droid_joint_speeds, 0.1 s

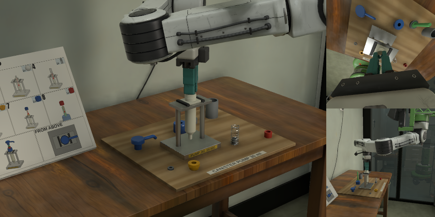R joints -62 79 92 108 -80 -91 97, 743 46 182, 0 0 -100, 59 -80 0, 12. Torso joints 413. Base. Camera -343 849 663, 78 -51 -37, -55 -83 -1

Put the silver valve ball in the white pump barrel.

[0.00, -0.01, 0.00, -0.01, 0.01, 0.01, 0.01, 0.71, 0.000, 0.000, 0.000, 0.00]
